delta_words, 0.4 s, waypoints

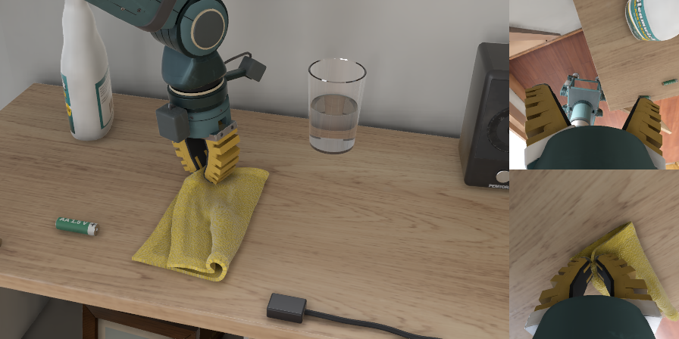R -55 468 722, 8 100 5, 77 -3 -64, 7. L -398 292 836, 0 100 0, 74 0 -67, 87. Camera 1292, 0 55 84, 100 -1 0

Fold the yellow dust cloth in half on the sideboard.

R left 6 down 2 away 5 tipaway 1 tipleft 1 open 23 L right 0 open 1
